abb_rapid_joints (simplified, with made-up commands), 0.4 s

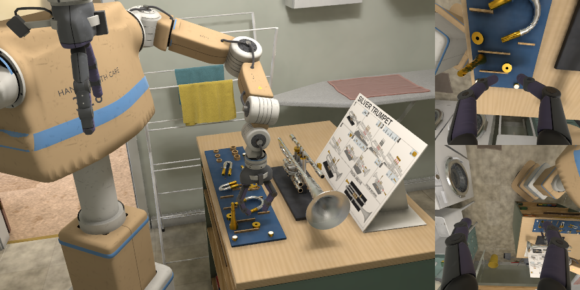R joints 163 27 -124 106 -84 61 28, 297 -260 568, 0 0 -100, -57 82 0, 126, tips 0 -74 146, 0 74 147. L joints 71 25 -107 82 -63 -13 7, 370 229 74, -1 1 -100, 75 66 0, 33, tips 0 25 146, 0 -25 146. Torso joints 718. Base. Camera 728 -716 784, -40 80 -44, 91 42 -6
T_ROB_R: MoveAbsJ [162.7,26.8,-124.0,105.8,-83.7,60.6,27.6], v10, fine, tool0;
T_ROB_R: g_MoveTo 126.1;
T_ROB_R: Set_thumb [0.0,-74.4,146.1];
T_ROB_R: Set_index [0.0,73.6,146.7];
T_ROB_L: MoveAbsJ [71.1,24.9,-106.9,81.5,-63.3,-13.4,7.2], v10, fine, tool0;
T_ROB_L: g_MoveTo 32.9;
T_ROB_L: Set_thumb [0.0,24.9,146.1];
T_ROB_L: Set_index [0.0,-24.6,146.4];
Set_torso [717.5];
Set_base [0.0,0.0,0.0];

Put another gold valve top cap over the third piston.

T_ROB_L: MoveAbsJ [70.6,24.6,-106.9,80.7,-62.9,-13.7,7.5], v10, fine, tool0;
T_ROB_L: g_MoveTo 32.8;
T_ROB_L: Set_index [0.0,-24.7,146.3];
Set_base [0.1,-0.1,0.0];
